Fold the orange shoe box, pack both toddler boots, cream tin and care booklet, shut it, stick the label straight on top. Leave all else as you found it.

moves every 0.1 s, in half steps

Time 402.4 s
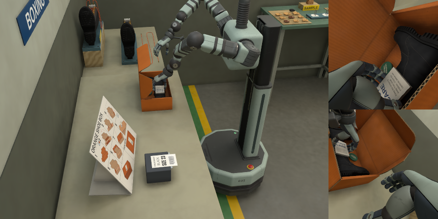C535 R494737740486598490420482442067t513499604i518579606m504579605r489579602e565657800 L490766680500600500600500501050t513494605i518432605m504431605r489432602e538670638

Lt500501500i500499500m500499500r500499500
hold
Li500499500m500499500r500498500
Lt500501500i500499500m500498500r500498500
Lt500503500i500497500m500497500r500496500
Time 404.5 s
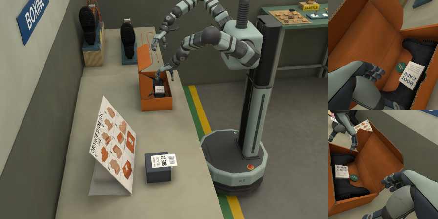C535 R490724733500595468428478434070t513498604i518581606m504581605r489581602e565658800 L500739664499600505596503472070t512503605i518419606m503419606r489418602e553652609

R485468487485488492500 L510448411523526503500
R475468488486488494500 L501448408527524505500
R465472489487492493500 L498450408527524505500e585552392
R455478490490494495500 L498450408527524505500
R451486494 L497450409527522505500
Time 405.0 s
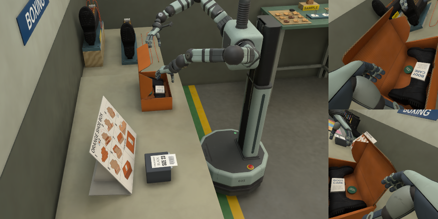C535 R483718730508591459432475431070t513498604i518581606m504581605r489581602e558659796 L499727644498596526588514455070t512503605i518419606m503419606r489418602e575662578

R448492497 L490450411527522505500
R448494500 L478454416523520503500
R446496498 L451464436516514502500
R445496497 L425478458507508502500
R446500493 L407488478503504500500
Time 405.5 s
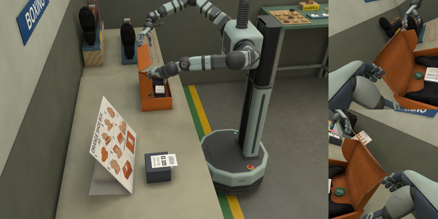C535 R467716729509590458432474431070t513498604i518581606m504581605r489581602e547662788 L486717625500591543580525446070t512503605i518419606m503419606r489418602e577667575

R451504486 L403494490
R458508473 L406502511
R468510467 L420510529
R484506477 L453508526
hold
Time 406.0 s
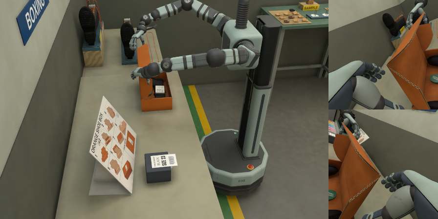C535 R458719723509590458433474431070t513498604i518581606m504581605r489581602e539667779 L467719628501590543580525446070t512503605i518419606m503419606r489418602e557670588

L503496500
R506496500 L507496499500500503500
hold
L500500500
hold
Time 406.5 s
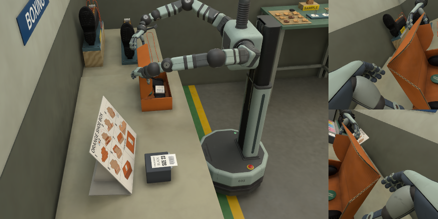C535 R458718723509590458432474431070t513498604i518581606m504581605r489581602e539667779 L467718628500590543580526446070t512503605i518419606m503419606r489418602e557670588

hold
R506498503
R504498504 L504498502
hold
hold
hold
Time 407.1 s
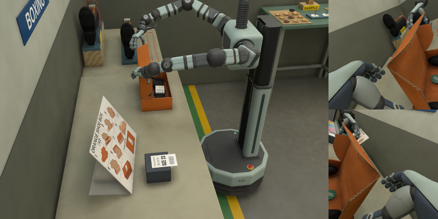C535 R458718723508590458432474431070t513498604i518581606m504581605r489581602e539667779 L467718628500590543580526446070t512503605i518419606m503419606r489418602e557670588

L503498500
R505502485 L501504516
R505512459500498500500 L497512541500502500500
R509514445501496499500 L497516555499506499500
R507510449501496499500 L497510552499506499500
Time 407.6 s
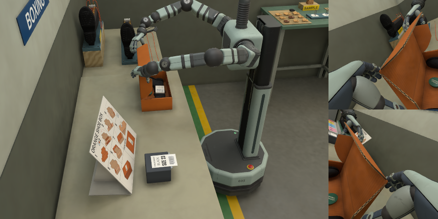C535 R459721715510590459434475430070t513498604i518581606m504581605r489581602e537667776 L466721636502591542579525444070t512503605i518419606m503419606r489418602e555671591

R507500458500496500500 L497502544500504500500
R507498461499496501500 L500498541501504501500
R516498468496492504500 L510500534504508504500
R532504481490484507500 L526504525508514509500t501499500
R544508494486482511500 L539510512510518513500
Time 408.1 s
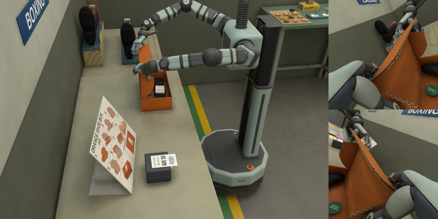C535 R463721707511589455441470425072t512497604i518581606m504581605r489581602e536668774 L469722645502589546573530439072t512504604i518419606m503419606r489418602e554671592

R551510501485482514500 L546512508509518516500t501498500e522528465
R551514504490484515500 L551514507508516517500e524528464
R549518503492488515500t501502501 L549518506507512519500t501497500e525520468
R547522503494490517500 L547524506504510516500e521516475
R544528503494490514500e511520526 L544528506502510514500
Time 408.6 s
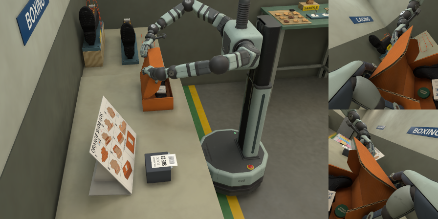C535 R474725708505586449454457422072t512497605i517582605m504581605r489581602e540670783 L479726646495586550561543433071t513502604i518418605m503419606r489418602e561676583

R539532504494488511500 L541532505502512511500
R537536504495488510500r500499500 L538536505504512510500
R535536505497488508500t500505501i500497501m500498500r500496500 L535536502503514509500i500502500
R532538508497486508500t500509501i500495501r500495500 L534538498501516510500
R529538511498482510500t499506501 L531540495498518510500i500503500
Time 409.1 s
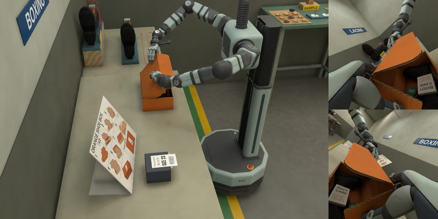C535 R484735709503584446469449420067t513501605i518581606m504580605r489577602e542675788 L489736647493584553546550427071t513502604i518417605m503419606r489418602e564681579

R525540515501478510500 L529542492497520508500
R517532512503482509500i500495500 L520532492498518507500t500499501i500504501
R510516505t500501500 L510516496498510504500t500501501i500504501
Rt500494499i500502500m500502500r500505500 L504502499t500501500i500505501
R504498502i500503500
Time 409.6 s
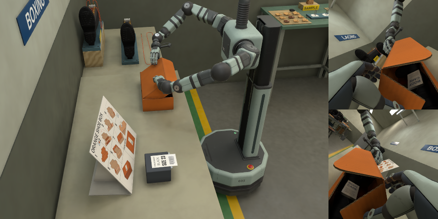C535 R486741711504585447479449417066t512501605i517580606m504580605r489578602e541678787 L492741645494585553537551422070t513502605i517419605m503419606r489418602e563683579

hold
R504498504i500501499 L517488495
R510498513 L543468484
R509502519 L567456489i501504501
R502506517503500500500i500499501 L579454508
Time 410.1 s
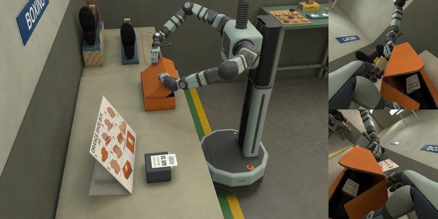C535 R487741714504585447479449417072t512498605i517583605m504581605r489581602e542678789 L499736643494585553537551422069t513502604i517421606m503419606r489418602e571679575

R491512511504502499500i500497501 L578468533i501501500
R482516504504502499500 L566482553497500503500
R477518499504502499500i500496501 L552496569493498507500i500498500
R477518497i501495501 L539506582491496508500i500497500e486494508
R479516498504502499500 L533512587490496510500
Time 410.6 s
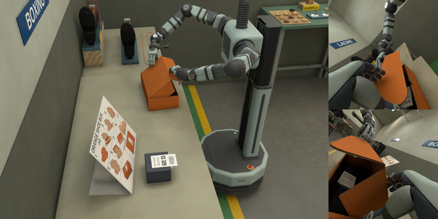C535 R482745714505586450477452415071t512498605i517582605m504581605r489581602e539680786 L516733659489587548536549421072t513505604i518420606m503419606r489418602e578676572

R479516498504502499500 L533512590490496510500
R480514497506500500500 L529514583490496510500t500497501
R480514497506500500500i500498500 L519520570493496507500t500495501r500501500
R480514497t501502500 L504528548494498505500
R480516494503502500500 L491534522t500492502
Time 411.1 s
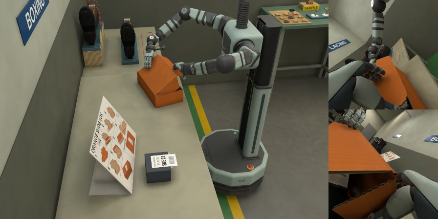C535 R476749715505588453476455414072t510496604i518580605m504581605r489581602e535684782 L521738676482589541535545418076t514508603i518420606m503419606r490417602e567673579

R488512490 L481538507503500503500t499490502
R495506489t503503500 L479540501t498489502r499503501
R503502489503500500500t504504501 L479540498503500500500t498487502r498504501
Rt505505501 L476538498503498500500t499489502r497507501
Rt506504501 L476534498503498500500t500486503i499503501m500502500r497510501
